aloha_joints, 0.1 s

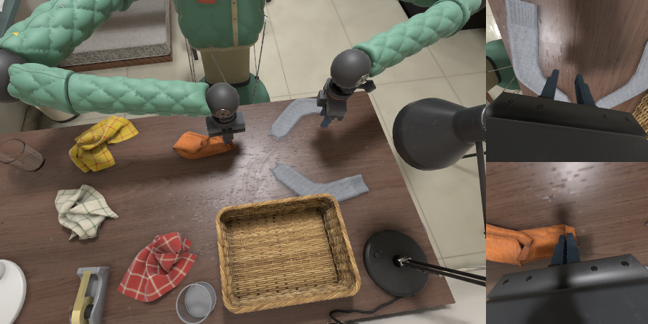R joints 96 32 -102 122 -90 80 -97, 601 -9 17, 0 0 -100, -10 100 0, 3. L joints 91 67 -88 129 92 -92 -37, 589 300 83, 0 0 -100, 99 -17 0, 32. Torso joints 450. Base. Camera 997 16 740, -40 2 -92, 9 100 -1
[1.597, 1.161, -1.540, 2.254, 1.605, -1.607, -0.649, 0.29, 1.683, 0.567, -1.776, 2.123, -1.575, 1.397, -1.693, 0.03, 0.450, 0.000, 0.000, 0.000]

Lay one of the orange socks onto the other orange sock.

[1.597, 1.161, -1.540, 2.255, 1.606, -1.607, -0.649, 0.29, 1.689, 0.575, -1.771, 2.128, -1.566, 1.404, -1.699, 0.01, 0.449, 0.000, 0.000, 0.000]
